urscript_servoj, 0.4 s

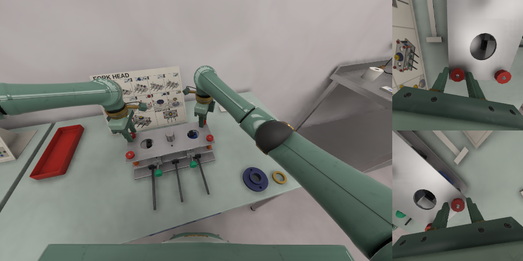R joints 70 -3 -50 54 91 -131 -163, 569 -30 121, 0 0 -100, 95 -31 0, 41. L joints 103 49 -113 98 117 -86 167, 487 277 121, 0 1 -100, -100 -6 -1, 41. Torso joints 370. Base. Head 0 49. Camera 133 0 554, 66 0 -75, 0 -100 0
servoj([1.2209, -0.0505, -0.8644, 0.9419, 1.5927, -2.2790, -2.8496]) # right
rq_move(161) # right
servoj([1.7914, 0.8528, -1.9687, 1.7117, 2.0379, -1.4992, 2.9083]) # left
rq_move(160) # left
set_torso([0.370])
set_base([0.000, 0.000, 0.0000])
set_head([0.0026, 0.8513])

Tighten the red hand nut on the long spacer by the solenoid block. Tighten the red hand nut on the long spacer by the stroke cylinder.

servoj([1.2181, -0.0470, -0.8658, 0.9524, 1.5877, -2.2765, -2.8740]) # right
rq_move(253) # right
servoj([1.7922, 0.8494, -1.9702, 1.7078, 2.0442, -1.5015, 2.9255]) # left
rq_move(253) # left
set_base([0.000, 0.000, -0.0001])
